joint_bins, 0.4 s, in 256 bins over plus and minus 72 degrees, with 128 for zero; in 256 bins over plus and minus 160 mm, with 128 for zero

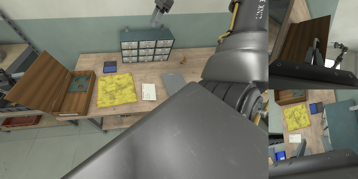R joints 142 52 -136 73 -78 47 -134, 542 -484 1251, 19 38 -91, 89 -46 0, 50. L joints 85 30 -100 40 -22 73 -42, 718 205 1103, 6 -96 -28, -18 -28 94, 9. Torso joints 794. Base. Camera 108 -42 1478, 46 -33 -83, -59 -81 0

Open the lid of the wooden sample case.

128 128 128 128 128 128 128 116 128 129 129 129 128 126 128 69 128 128 128 128
